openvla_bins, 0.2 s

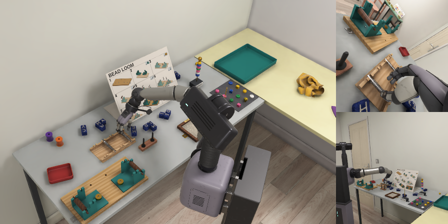R -215 93 1856, -7 73 68, -72 44 -54, 26, tips 13 20 105, 20 58 105, 5 59 105, -8 34 55. Base. Camera 2210, 7 -73 -68

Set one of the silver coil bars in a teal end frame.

127 139 138 128 128 128 62 128 130 128 128 127 128 128 127 128 128 128 128 128 128 128
